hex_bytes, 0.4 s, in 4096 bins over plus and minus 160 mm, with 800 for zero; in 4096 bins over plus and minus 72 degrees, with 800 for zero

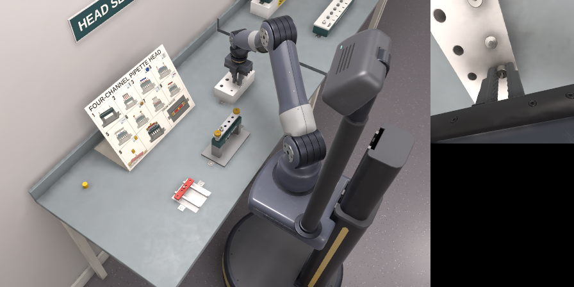R 103 1185 1246, 0 100 0, 83 0 -56, 16. Base. Camera 1262, 0 79 61, 100 -1 0

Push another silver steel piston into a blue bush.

802805727800800800FF2800800800
